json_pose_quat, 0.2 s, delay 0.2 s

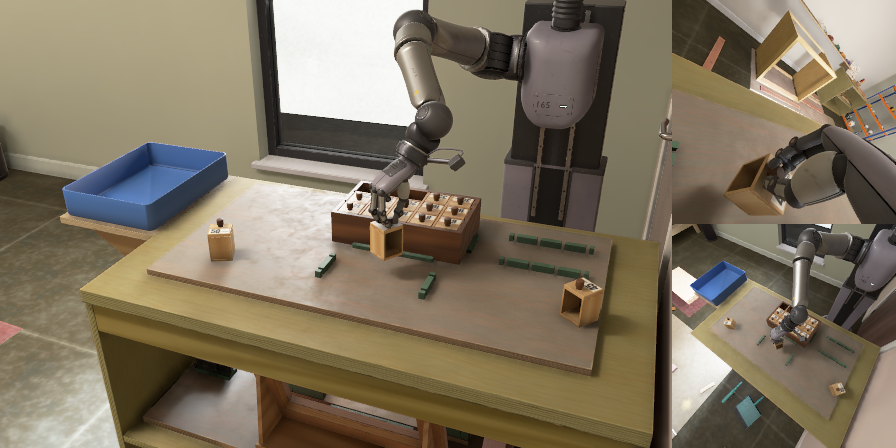R 635 -217 136, 0 -1 -100, 76 -65 1, 6, tips 13 29 104, 19 48 105, 5 48 105, -8 34 50. Base. Camera 1714 164 721, -81 -37 -46, -40 92 -3
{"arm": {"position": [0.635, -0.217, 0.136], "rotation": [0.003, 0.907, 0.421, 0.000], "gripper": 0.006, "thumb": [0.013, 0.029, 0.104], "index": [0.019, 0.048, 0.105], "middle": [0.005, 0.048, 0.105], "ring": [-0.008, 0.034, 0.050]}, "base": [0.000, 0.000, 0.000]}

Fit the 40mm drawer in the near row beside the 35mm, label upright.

{"arm": {"position": [0.559, -0.225, 0.195], "rotation": [0.003, 0.968, 0.253, -0.002], "gripper": 0.000, "thumb": [0.014, 0.046, 0.098], "index": [0.018, 0.040, 0.102], "middle": [0.004, 0.039, 0.101], "ring": [-0.008, 0.035, 0.048]}}
